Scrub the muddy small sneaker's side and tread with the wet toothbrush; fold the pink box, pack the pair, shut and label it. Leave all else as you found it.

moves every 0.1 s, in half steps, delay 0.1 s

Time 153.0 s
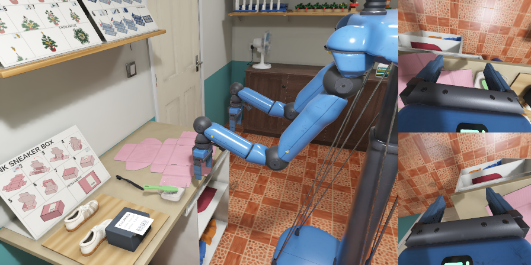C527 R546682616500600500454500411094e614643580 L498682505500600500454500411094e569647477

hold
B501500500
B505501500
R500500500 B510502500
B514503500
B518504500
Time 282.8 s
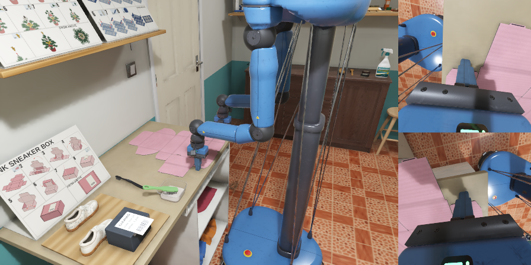C527 R529702628501600503592500461000e602628600 L491702540499600497408500540000e557628499

R493500483 L504498516
R493498483 L504496516
R491496484
hold
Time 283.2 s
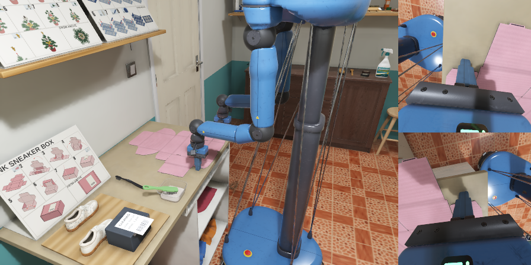C527 R529702628501600503592500461000e602628600 L491702540499600497408500540000e557628499

hold
R494500485
hold
R494498485 L504496516
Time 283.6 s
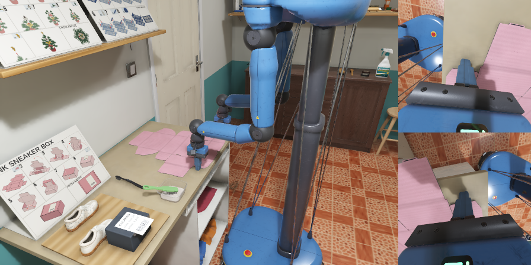C527 R528701628501600503592500461000e602628600 L491702540499600497408500540000e557628499

R494496485 L504494516
R494496485
hold
hold
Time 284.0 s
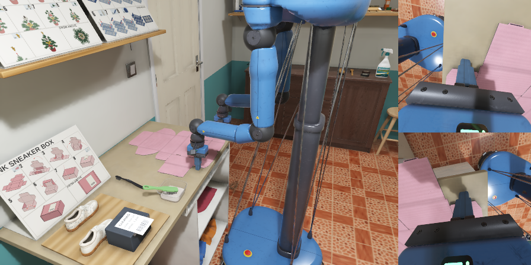C527 R528701628501600503592500461000e602628600 L491701540499600497408500540000e557628499

R494498485 L504496516
hold
R494498485 L504496516
hold
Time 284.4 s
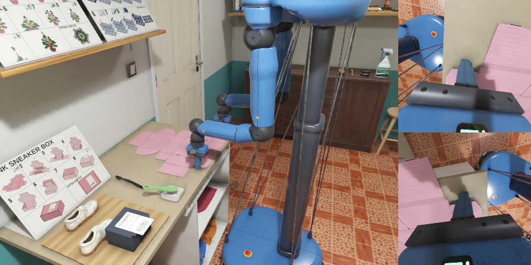C527 R528701628501600503592500461000e602628599 L491701540499600497408500540000e557628499

hold
hold
R494498485 L506498515
R494496485 L506496515
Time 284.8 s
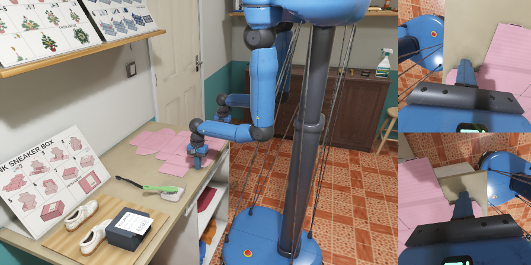C527 R528700628501600503592500461000e602628600 L491700540499600497408500540000e558628499

hold
hold
hold
R494498485 L504498516
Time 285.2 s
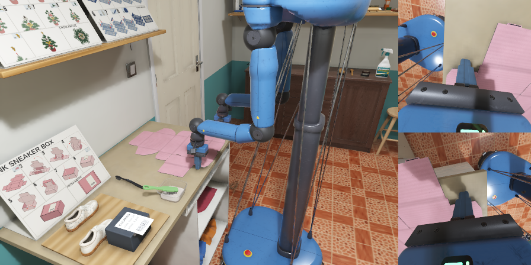C527 R528700628501600503592500461000e602628599 L491700540499600497408500540000e558628499

hold
L504498516
R494500485
hold
